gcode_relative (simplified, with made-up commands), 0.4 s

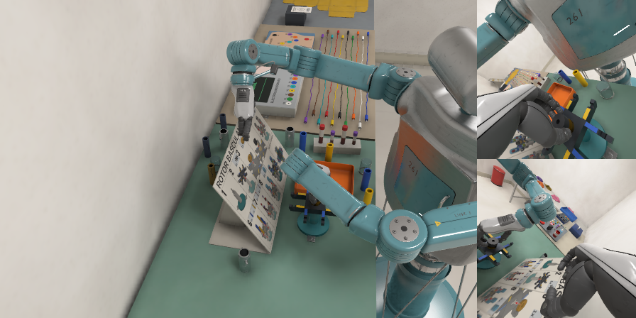R 547 -273 301, -1 0 -100, 45 89 0, 24, tips 16 19 106, 17 74 108, 6 44 74. L 395 -121 137, 0 0 -100, 81 58 0, 29, tips 18 -24 124, 24 -67 125, 5 -68 125. Base. Camera 825 559 1020, -21 -70 -68, -94 33 -6

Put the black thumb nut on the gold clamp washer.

T2 G91 G1 X1.3 Y0.5 Z-0.7 A0.1 B-0.1 C41.4 S38.5
T2 M100 (thumb) -2.2 6.1 0.6
T2 M100 (index) 0.1 -5.4 1.0
T2 M100 (middle) 1.0 -4.4 1.0
